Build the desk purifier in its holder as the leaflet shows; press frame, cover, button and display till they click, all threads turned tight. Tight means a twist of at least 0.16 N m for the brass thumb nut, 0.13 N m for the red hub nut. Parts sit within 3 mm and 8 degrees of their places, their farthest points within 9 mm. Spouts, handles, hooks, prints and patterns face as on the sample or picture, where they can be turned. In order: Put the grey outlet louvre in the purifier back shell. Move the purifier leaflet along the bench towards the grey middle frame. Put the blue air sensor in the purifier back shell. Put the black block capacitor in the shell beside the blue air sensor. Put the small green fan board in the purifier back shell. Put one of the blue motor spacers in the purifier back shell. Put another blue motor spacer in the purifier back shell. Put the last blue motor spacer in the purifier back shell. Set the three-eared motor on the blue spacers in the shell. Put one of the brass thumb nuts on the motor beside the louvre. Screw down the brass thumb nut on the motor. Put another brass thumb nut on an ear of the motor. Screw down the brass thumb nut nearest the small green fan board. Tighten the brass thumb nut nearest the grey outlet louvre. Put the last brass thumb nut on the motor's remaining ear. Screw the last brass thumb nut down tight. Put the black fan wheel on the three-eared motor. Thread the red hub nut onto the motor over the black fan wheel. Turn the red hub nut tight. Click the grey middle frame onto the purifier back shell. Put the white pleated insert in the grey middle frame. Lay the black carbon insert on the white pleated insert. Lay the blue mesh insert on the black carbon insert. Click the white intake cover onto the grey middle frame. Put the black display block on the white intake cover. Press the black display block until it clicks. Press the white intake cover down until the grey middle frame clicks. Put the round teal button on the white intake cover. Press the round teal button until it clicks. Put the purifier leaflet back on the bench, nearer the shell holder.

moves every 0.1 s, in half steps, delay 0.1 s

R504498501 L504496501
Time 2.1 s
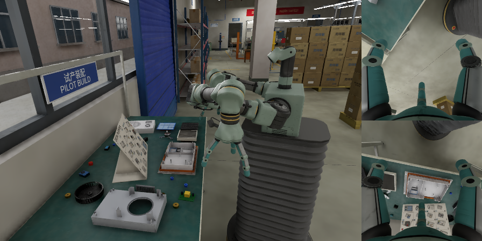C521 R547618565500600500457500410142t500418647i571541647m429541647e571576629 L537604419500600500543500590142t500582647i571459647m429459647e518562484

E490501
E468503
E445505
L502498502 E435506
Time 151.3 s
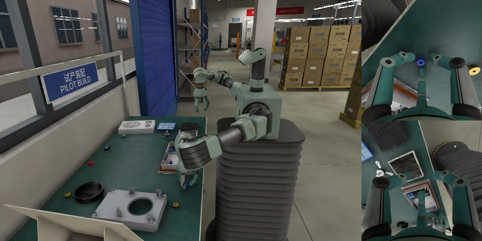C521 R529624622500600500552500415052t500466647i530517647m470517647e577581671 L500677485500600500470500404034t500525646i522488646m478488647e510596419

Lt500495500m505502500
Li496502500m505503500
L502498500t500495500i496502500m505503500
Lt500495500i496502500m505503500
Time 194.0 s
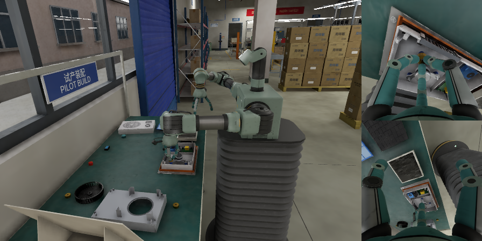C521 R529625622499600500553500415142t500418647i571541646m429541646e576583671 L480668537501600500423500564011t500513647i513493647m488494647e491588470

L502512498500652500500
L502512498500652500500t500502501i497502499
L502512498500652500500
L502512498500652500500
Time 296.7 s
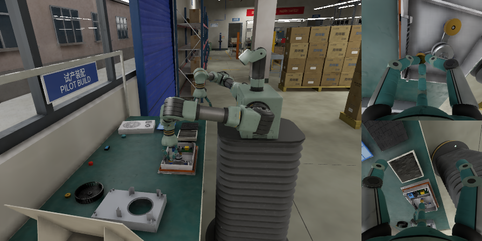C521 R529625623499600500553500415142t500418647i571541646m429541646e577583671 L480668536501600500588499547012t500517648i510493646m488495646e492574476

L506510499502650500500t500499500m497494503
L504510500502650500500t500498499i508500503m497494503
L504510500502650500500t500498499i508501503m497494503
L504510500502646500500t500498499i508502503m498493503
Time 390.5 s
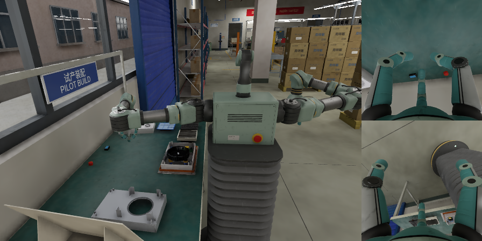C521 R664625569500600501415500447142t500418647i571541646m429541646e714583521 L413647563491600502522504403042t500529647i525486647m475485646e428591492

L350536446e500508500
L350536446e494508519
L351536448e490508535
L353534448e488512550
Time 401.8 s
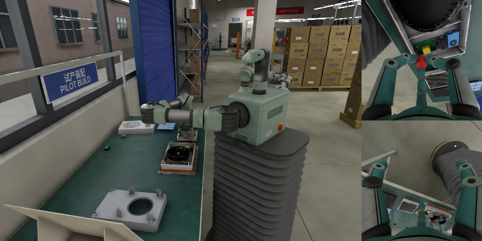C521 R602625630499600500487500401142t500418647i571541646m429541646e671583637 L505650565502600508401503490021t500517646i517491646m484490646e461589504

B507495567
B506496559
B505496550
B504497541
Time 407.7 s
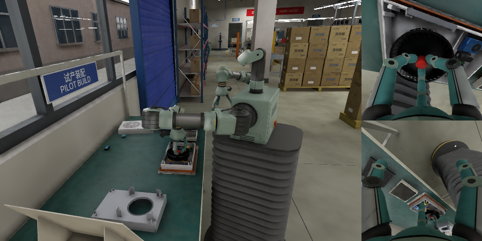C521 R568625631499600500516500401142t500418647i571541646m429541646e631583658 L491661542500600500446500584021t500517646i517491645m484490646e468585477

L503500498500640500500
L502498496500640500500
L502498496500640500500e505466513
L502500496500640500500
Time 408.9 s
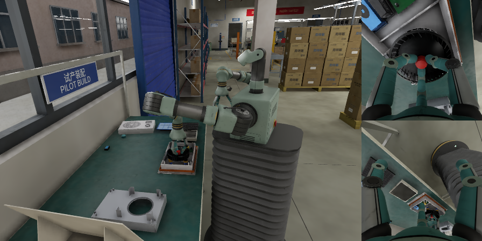C521 R568625631499600500516500401142t500418647i571541646m429541646e631583658 L491661542500600500598500480021t500517646i516490646m484490646e470569483

L499498498500640500500
L499498498502640499500
L499498498502638499500
L499498498502636499500
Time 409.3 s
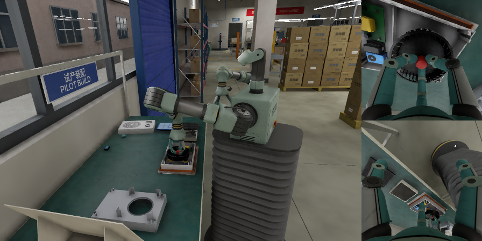C521 R568625631499600500516500401142t500418647i571541646m429541646e631583658 L491661541500600500555500416021t500517646i516490645m484490646e472565485

L500498500501604502500
L500498500501562502500
hold
hold
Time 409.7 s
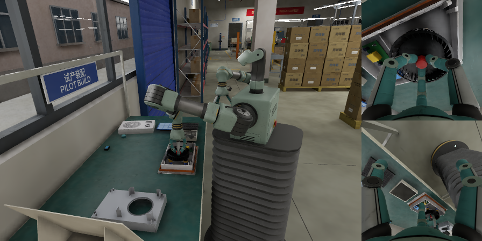C521 R568625631499600500516500401142t500418647i571541646m429541646e631583658 L491661541500600500505500400021t500517646i516491645m484490646e473563486

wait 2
Lt501494497i492504497m507504497
Lt500499500i499501500m501501500
Lt500501500i501499500m499499500
Lt500502500i502499500m498498500
L501500497500500500500t500503500i503498500m497498500
Lt500505500i504497500m496497500
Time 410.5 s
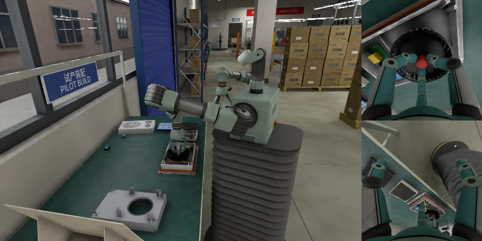C521 R568625631499600500516500401142t500418647i571541646m429541646e631583658 L491661542500600500502500400024t500520647i518490646m482490646e473562486

Lt500505499i503498500m497498500
hold
Lt500501500
Lm499500500
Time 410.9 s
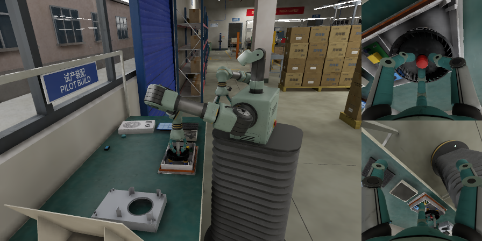C521 R568625631499600500516500401142t500418647i571541646m429541646e631583658 L491661542500600500502500400034t500525646i521488646m479488646e473563486

hold
L502496499
L500496500500484500500
L500496500500444500500
L501498497500402500500
L501498497500374500500
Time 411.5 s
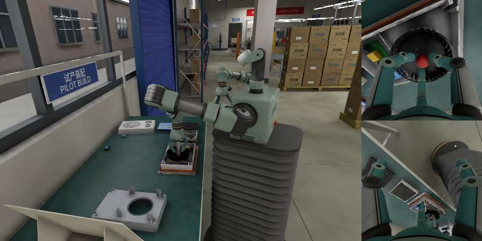C521 R568625631499600500516500401142t500418647i571541646m429541646e631583658 L491661542500600500510500401034t500525647i522488646m478488646e473563486

L501498497500364500500e493518492
L501498497500362500500
L501498497500360500500
L502498496500360500500
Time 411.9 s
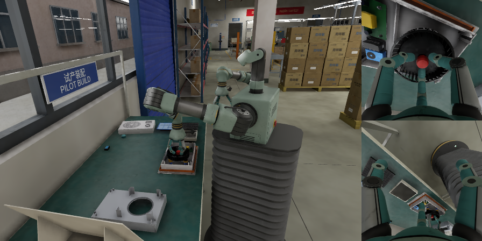C521 R568625631499600500516500401142t500418647i571541646m429541646e631583658 L491661542500600500574500432034t500525647i522488646m478488646e472566485

L501498497500360500500
L501498497500362500500
L501498497500362500500
L501498497501360502500
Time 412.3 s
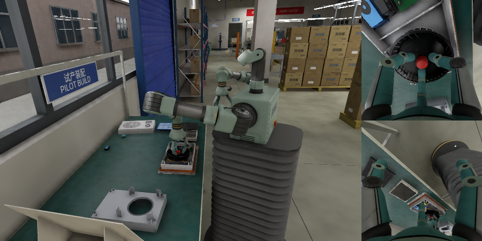C521 R568625631499600500516500401142t500418647i571541646m429541646e631583658 L491661542500600500600500504034t500525647i522488646m478488646e470570483

L502498496501360502500
L502498496501360502500
L501498497500360500500
L501498497500360500500e495528491
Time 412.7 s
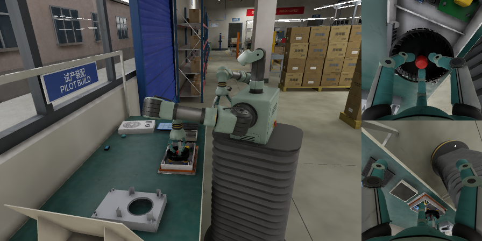C521 R568625631499600500516500401142t500418647i571541646m429541646e631583658 L491661542500600500568500573034t500525647i522488646m478488646e469575481

L501498497502360499500
L502498499500362500500
L501498497500362500500
L501498497500362500500
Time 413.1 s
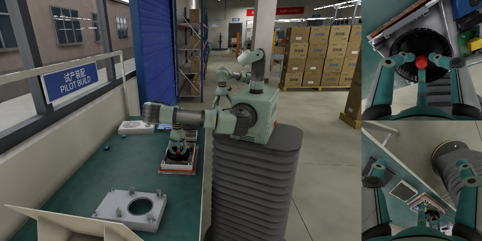C521 R568625631499600500516500401142t500418647i571541646m429541646e631583658 L491661542500600500496500600034t500525647i522488646m478488646e468579479

L501498497500360500500
L501498497500360500500
L501498497500360500500
L501498497500360500500
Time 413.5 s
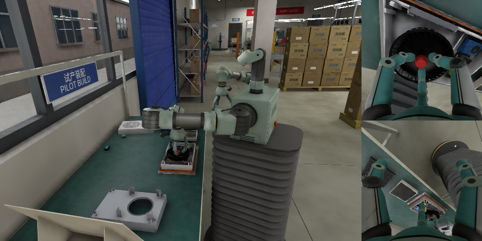C521 R568625631499600500516500401142t500418647i571541646m429541646e631583658 L491661542500600500434500575034t500525647i522488646m478488646e468585477

L501498497500362500500
L501498497500362500500e500530496
L501498497500362500500
L501498497500360500500
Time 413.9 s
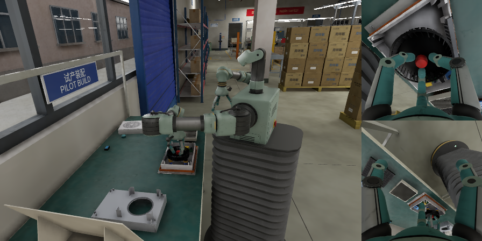C521 R568625631499600500516500401142t500418647i571541646m429541646e631583658 L491661542500600500400500497034t500525647i522488646m478488646e468591476

L501498497500360500500
L501498497500360500500
L501498497500360500500
L501498497500360500500
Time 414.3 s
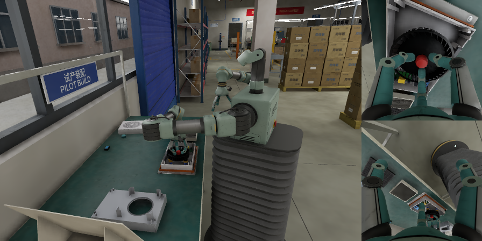C521 R568625631499600500516500401142t500418647i571541646m429541646e631583658 L491661542500600500432500427034t500525647i522488646m478488646e468597475

L501498497500378500500
L502498499500418500500
L502498499500458500500
hold
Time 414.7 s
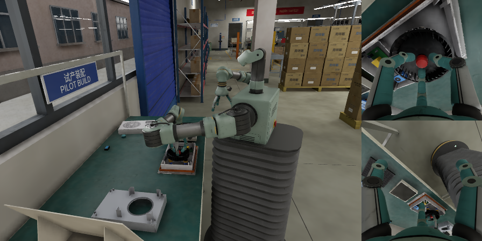C521 R568625631499600500516500401142t500418647i571541646m429541646e631583658 L491661542500600500494500400034t500525647i522488646m478488646e469604475

Lt500495500i497502500m504502500
hold
Lt500495500m504502500
Li497502500m504502500
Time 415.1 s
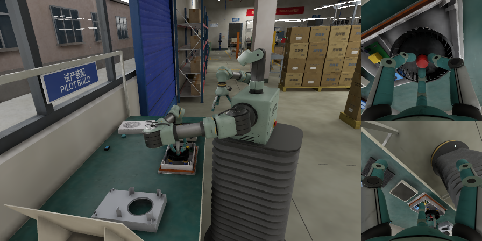C521 R568625631499600500516500401142t500418647i571541646m429541646e631583658 L491661542500600500501500400029t500522647i520489646m480489646e469604475

Lt500501500i497502501m504502500
L501498497t500501499i497502500m504502500
Li500499500m502501500
Lt500494499i495502498m504502498
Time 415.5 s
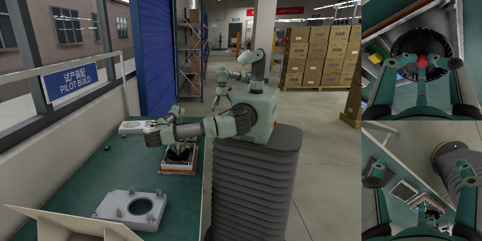C521 R568625631499600500516500401142t500418647i571541646m429541646e631583658 L491661542500600500501500400024t500522646i517490647m484491647e469604475

Lt500490497i490505495m509505495
Lm510506495
L501498497500518500500
L501498497500560500500
L501498497501604502500m510506495
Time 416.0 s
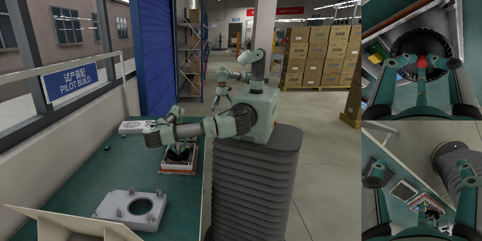C521 R568625631499600500516500401142t500418647i571541646m429541646e631583658 L491661542500600500499500400021t500519646i516490646m485491646e469604475

L501498497501634502500t500492497i491506495
L501498497500644500500i490506495
L501496497500646500500t500491496i489507494m511506494
L499496498500648500500t500490496i488508494m513507493
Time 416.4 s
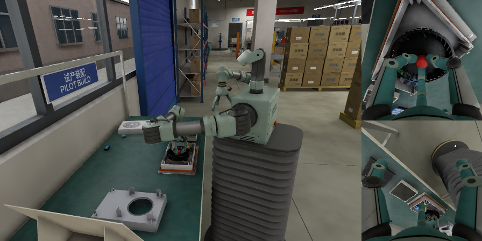C521 R568625631499600500516500401142t500418647i571541646m429541646e631583658 L491661542500600500439500420021t500519646i516490646m485491646e468599475

L499496498500648500500t500490495
L500496500500648500500
Re496498500 L500496500500648500500i487508493m512508493e501454509
L502496499502648499500
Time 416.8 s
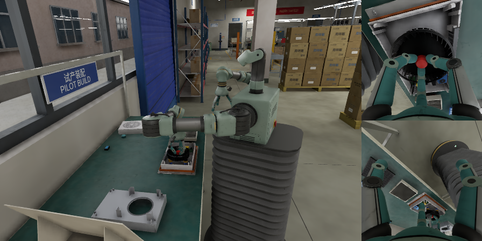C521 R568625631499600500516500401142t500418647i571541646m429541646e631583658 L491661542500600500400500491021t500519646i516490646m485490646e468592476

L502496499502648499500
L502496499502648499500
L500496500501650502500
L500496500501650502500
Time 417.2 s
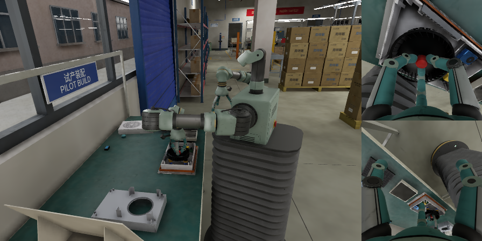C521 R567625631499600500516500401142t500418647i571541646m429541646e631582658 L491661542500600500426501567021t500519646i516490646m485491646e468585478

L502496499501648502500
L502496499500648500500
L502496499500648500500e504462511
L502496499500648500500
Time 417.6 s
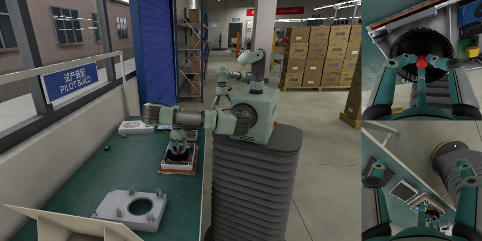C521 R568625631499600500516500401142t500418647i571541646m429541646e631582658 L491661542500600500500500600021t500519646i516490646m485491646e469579479

L502496499502648499500
L502496499502648499500
L502496499500648500500
L501496497500650500500
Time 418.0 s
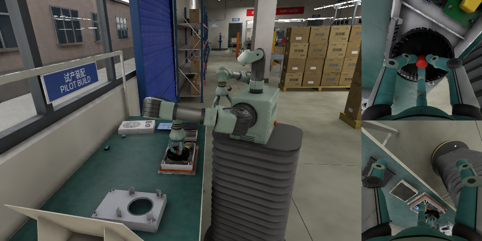C521 R567625631499600500516500401142t500418647i571541646m429541646e631582658 L491662542500600500574500567021t500519646i516490646m485491646e469574481

L501496497500650500500
L501496497500648500500
L501496497500648500500
L501496497500648500500t500490496i488507494m513506493
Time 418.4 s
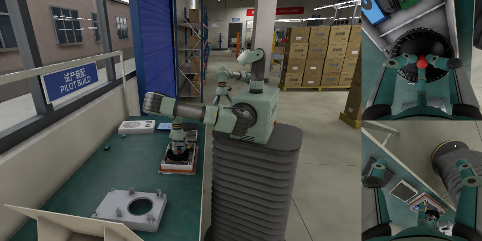C521 R568625631499600500516500401142t500418647i571541646m429541646e631582658 L491662542500600500599500490021t500519646i516490646m485491646e471569483

L502496496500648500500e510470517
L501496497500648500500
L501494497500648500500
L501496497500632500500
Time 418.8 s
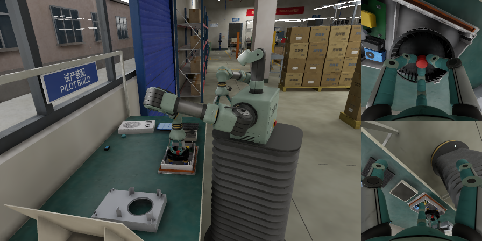C521 R568625631499600500516500401142t500418647i571541646m429541646e631582658 L491662542500600500560500420021t500519646i516490646m485490646e472565485

L501496497500588500500
L501496497500546500500
hold
hold
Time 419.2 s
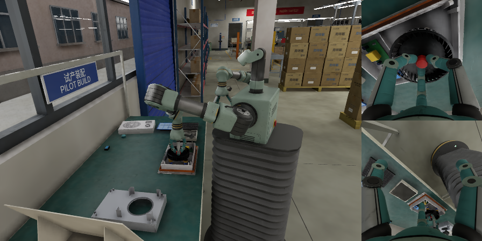C521 R568625631499600500516500401142t500418647i571541646m429541646e631582658 L491662542500600500505500400021t500519646i516490646m485490646e473562487

hold
Lt500491496i489507494m511506494
Lt500496499i495503498m505502498
Lt500501500i501500500m499500500
Lt500502500i502499500m498499500
Lt500503500i502498500m498499500
Lt500504500i503498500m497498500
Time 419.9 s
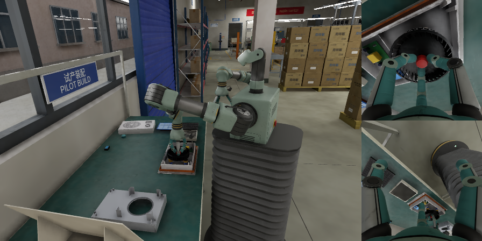C521 R568625631499600500516500401142t500418647i571541646m429541646e631582658 L491661542500600500503500400025t500521646i518489646m483489646e473562487

hold
Li503499500m496498500
Lt500501500
Lt500501500
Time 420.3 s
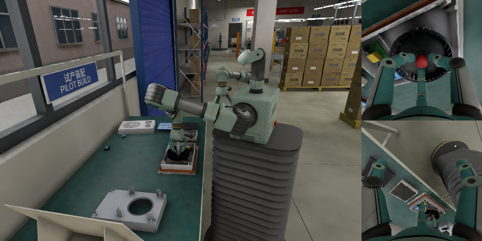C521 R568625631499600500516500401142t500418647i571541646m429541646e631582658 L491661542500600500504500400032t500524646i521487646m480487646e473562487

Li501500500
Lm499500500
L502498496501496502500
L502498496501462502500
L502498496500416500500
L501498497502378499500
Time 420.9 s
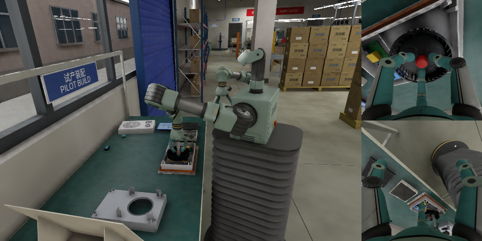C521 R568625631499600500516500401142t500418647i571541646m429541646e631582658 L491661542500600500508500400035t500525646i522487646m478487646e473562487

L501498497502360499500
L501496497502354499500
L501496497500352500500
L501498497500352500500
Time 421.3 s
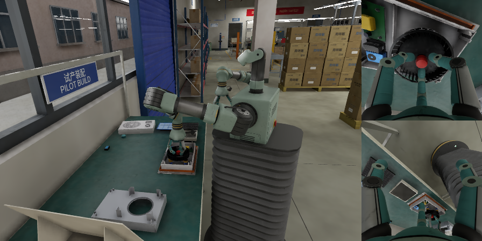C521 R568625631499600500516500401142t500418647i571541646m429541646e631582658 L491661542500600500564500423035t500525646i522487646m478487646e472566484

L501498497500352500500e493524492
L501498497500352500500
L501498497500350500500
L501498497502350499500
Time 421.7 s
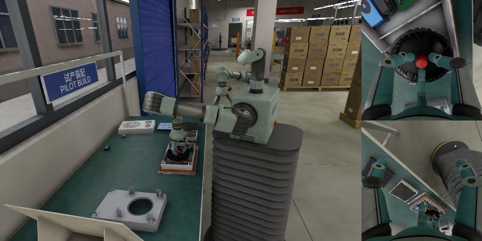C521 R568625631499600500516500401142t500418647i571541646m429541646e631582658 L491661542500600500600500506035t500525646i522487646m478487646e470570483

L501498497502352499500
L501498497500352500500
L501498497500352500500
L501498497500352500500
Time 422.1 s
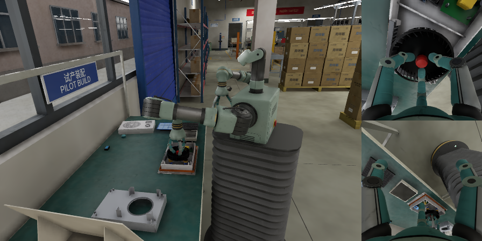C521 R568625631499600500516500401142t500418647i571541646m429541646e631582658 L491661542500600500563500578035t500525646i522487646m478487646e469575480

L501498497500352500500
L502498496500352500500e497530495
L501498497500352500500
L501498497500352500500
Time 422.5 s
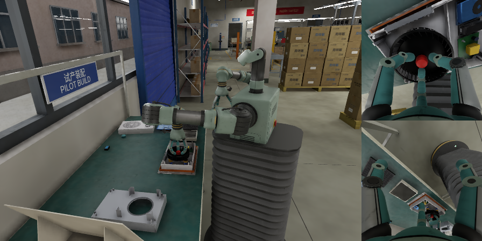C521 R568625631499600500516500401142t500418647i571541646m429541646e631582658 L491661542500600500485500599035t500525646i522487646m478487646e468580479

L501498497500352500500
L501498497500352500500
L501498497500352500500
L501498497500350500500
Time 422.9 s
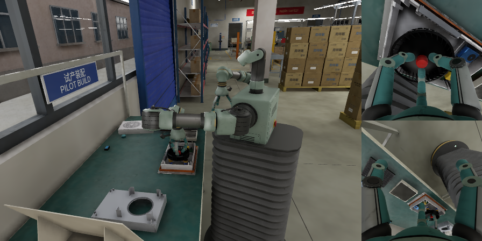C521 R568625631499600500516500401142t500418647i571541646m429541646e631582658 L491661542500600500417500555035t500525646i522487646m478487646e468586477

L501498497500350500500
L501498497500352500500
L501498497500352500500
L502498499500352500500
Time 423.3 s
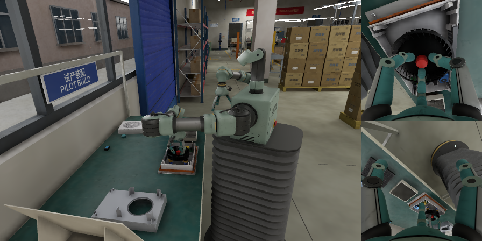C521 R568625631499600500516500401142t500418647i571541646m429541646e631582658 L491661542500600500403500475035t500525646i522487646m478487646e468593476

L502498499500352500500
L501498497500352500500
L501498497500354500500e504542495
L501498497501388502500
